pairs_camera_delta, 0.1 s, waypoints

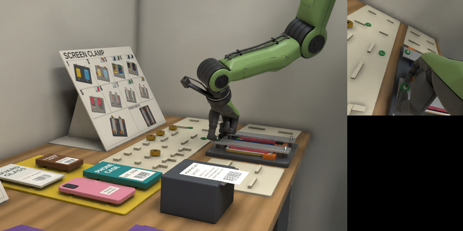R 124 71 1226, -13 97 22, 59 -11 80, 13, tips 18 27 106, 18 66 108, 7 44 70, -10 41 62. Base. Camera 345, 4 -98 -20

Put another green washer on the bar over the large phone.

position x=+0 y=+0 z=+0 grip=+1 thumb thumb_x=+0 thumb_y=+0 thumb_z=+1 index index_x=-1 index_y=+0 index_z=+0 middle middle_x=+0 middle_y=+0 middle_z=+3 ring ring_x=+0 ring_y=-1 ring_z=+3 | base forward=+0 left=+0 turn_left=+0.0
